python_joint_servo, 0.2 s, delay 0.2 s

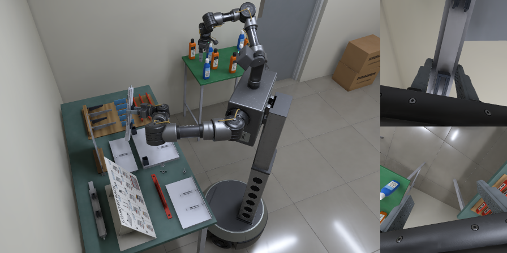R joints -34 137 37 105 -72 34 138, 481 -413 1256, 0 0 -100, 0 100 0, 110. L joints 90 32 -117 107 16 -84 82, 704 211 1179, 97 19 -15, -14 95 29, 38. Torso joints 859. Base. Camera -122 1321 2428, 26 -65 -72, -92 -39 3
right.servo_j([-0.592, 2.389, 0.645, 1.826, -1.260, 0.592, 2.415])
right.gripper.move(0.110)
left.servo_j([1.568, 0.565, -2.044, 1.870, 0.287, -1.471, 1.424])
left.gripper.move(0.038)
torso.move(0.859)
base.move(0.000, 0.000, 0.000)

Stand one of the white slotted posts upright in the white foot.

right.servo_j([-0.591, 2.386, 0.645, 1.827, -1.260, 0.592, 2.414])
left.servo_j([1.460, 0.309, -1.860, 1.558, 0.330, -1.703, 1.434])
left.gripper.move(0.000)
